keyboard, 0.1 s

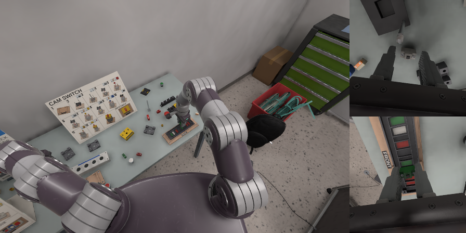R 44 817 511, 0 100 1, -60 0 80, 27. L -675 861 253, 0 100 0, -22 0 98, 44. Base. Camera 890, 0 82 57, 100 0 0

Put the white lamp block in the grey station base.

R> x26
